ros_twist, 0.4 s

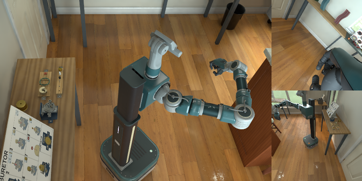R 512 -129 968, 4 15 -99, 31 94 16, 5, tips 17 32 107, 18 61 107, 7 43 74, -10 40 66, -22 39 59. Base. Camera -658 -527 2193, 45 39 -81, 74 -66 9

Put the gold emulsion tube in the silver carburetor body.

twist: {linear: {x: -0.001, y: -0.001, z: 0.000}, angular: {x: 0.00, y: 0.00, z: 0.00}}
gripper: {position: 0.005}
thumb: {thumb_x: 0.000, thumb_y: 0.000, thumb_z: 0.000}
index: {index_x: 0.000, index_y: 0.000, index_z: 0.000}
middle: {middle_x: 0.000, middle_y: 0.000, middle_z: 0.000}
ring: {ring_x: 0.000, ring_y: 0.000, ring_z: 0.000}
little: {little_x: 0.000, little_y: 0.000, little_z: 0.000}
cmd_vel: {linear: {x: 0.000, y: 0.000}, angular: {z: 0.098}}
